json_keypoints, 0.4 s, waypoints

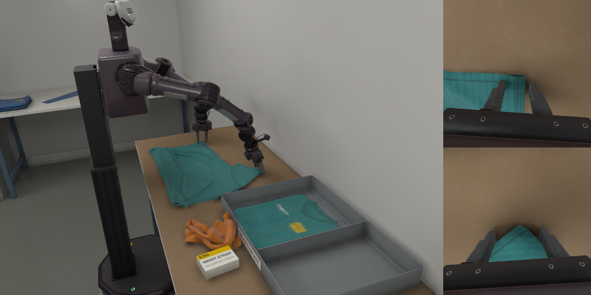R 630 -183 820, 31 1 -95, 3 -100 0, 73. L 452 283 820, -6 0 -100, 100 2 -6, 39. Base. Camera 14 -1662 1645, 25 88 -40, 95 -30 -5
{"right": {"points": [593.1, -184.3, 934.2, 628.5, -136.6, 820.1, 631.3, -229.4, 820.0]}, "left": {"points": [459.2, 283.4, 939.3, 481.3, 283.8, 817.7, 422.3, 282.5, 821.4]}, "base": [0.0, 0.0, 0.000]}

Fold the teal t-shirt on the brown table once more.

{"right": {"points": [594.1, -184.3, 931.1, 629.4, -136.7, 816.9, 632.3, -229.4, 816.8]}, "left": {"points": [458.7, 282.7, 932.9, 480.8, 283.1, 811.3, 421.9, 281.8, 815.0]}, "base": [-0.1, -0.2, 0.000]}
